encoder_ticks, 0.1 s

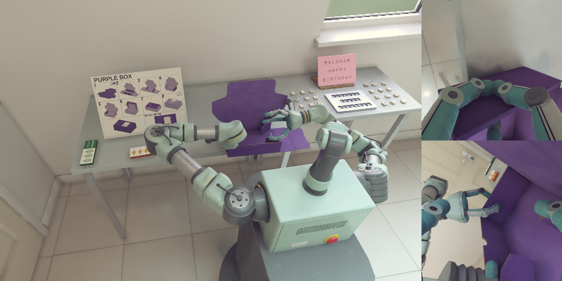R joints 51 43 -45 108 -75 57 -64, 475 -35 911, 5 99 -16, 1 -16 -99, 110, tips 0 -63 147, 55 32 146, -54 31 146. L joints 99 43 -94 139 -154 110 91, 459 163 845, 56 0 -83, 72 49 49, 9, tips 0 8 146, 5 0 144, -23 -9 143. Torso joints 186. Base. Camera -358 354 1724, 69 -10 -72, -16 -99 -2
2634,2534,1538,3278,1195,2696,1319,110,0,-63,147,55,32,146,-54,31,146,3173,2535,979,3629,300,3297,3080,9,0,8,146,5,0,144,-23,-9,143,186,0,0,2048

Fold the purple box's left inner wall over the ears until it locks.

2627,2529,1537,3267,1200,2701,1307,118,0,-63,147,56,42,145,-57,38,146,3165,2515,951,3614,285,3306,3074,17,0,-18,129,-23,14,120,4,2,128,185,0,0,2048
